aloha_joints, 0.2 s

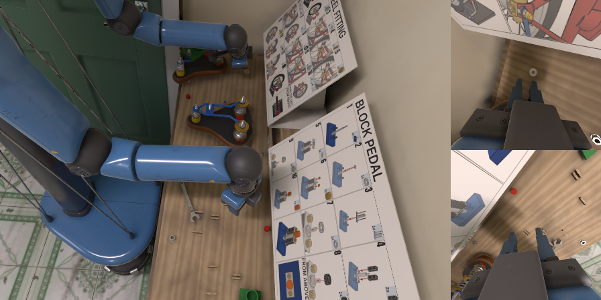R joints 4 13 91 3 -98 32, 541 -239 113, 11 4 -99, -58 -81 -10, 41. L joints 1 10 81 -29 -78 5, 550 330 68, 22 48 -85, 12 -88 -46, 18. Torso joints 815. Base. Camera 432 -544 865, 7 52 -85, 99 3 11
[0.019, 0.180, 1.412, -0.507, -1.353, 0.092, 0.19, 0.075, 0.232, 1.583, 0.050, -1.704, 0.555, 0.43, 0.815, 0.000, 0.000, 0.000]

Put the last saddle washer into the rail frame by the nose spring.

[0.137, 0.215, 1.452, -0.246, -1.388, 0.109, 0.32, 0.212, 0.260, 1.529, 0.060, -1.649, 0.187, 0.43, 0.815, 0.000, 0.000, 0.000]
